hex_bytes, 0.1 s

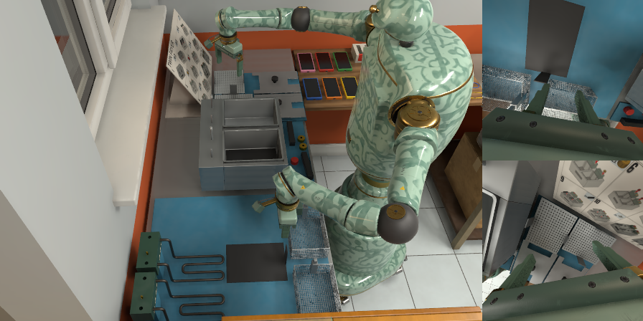R -58 1033 1418, 0 100 0, -68 0 73, 110. L 118 1094 704, 0 100 1, -4 -1 100, 50. Base. Camera 1226, -1 75 66, 100 1 0

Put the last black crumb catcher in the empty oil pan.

8008008008008008000008067588298008008008CA800800800
